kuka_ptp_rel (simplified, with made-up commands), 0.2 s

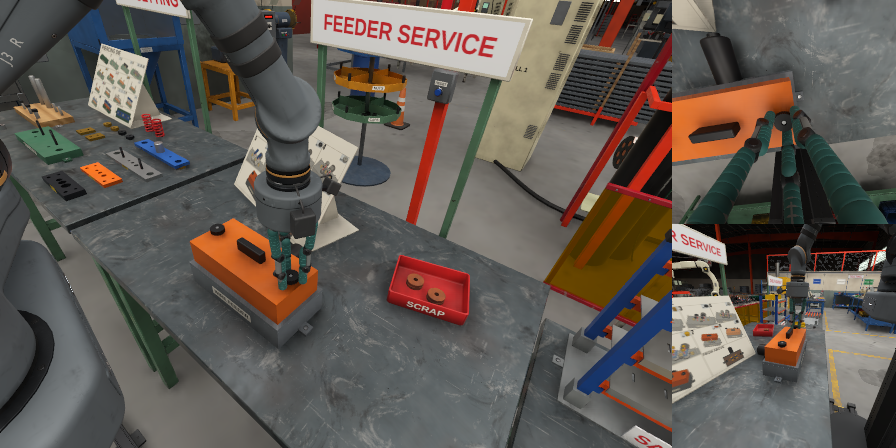R joints -72 90 37 113 -9 34 114, 439 42 952, 0 0 -100, 64 -77 0, 28. Torso joints 849. Base. Camera 178 -286 1385, 60 53 -60, 70 -71 7

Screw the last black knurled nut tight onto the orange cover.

PTP_REL {A1 -1.60, A2 1.58, A3 0.46, A4 -1.28, A5 -0.29, A6 0.96, A7 25.46}
GRIP(18.9)
